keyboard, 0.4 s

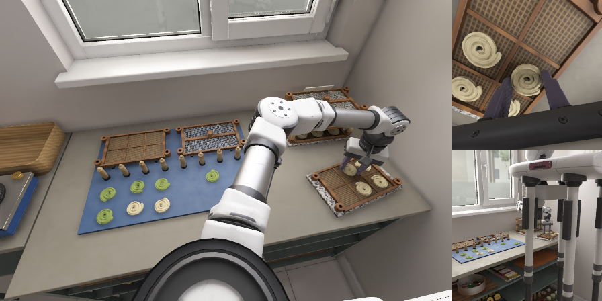R 450 597 412, 0 100 0, -92 0 40, 44. Base. Head -10 50. Camera 1403, 0 77 64, 100 0 0

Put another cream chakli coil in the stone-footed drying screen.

> f11 s1 x2
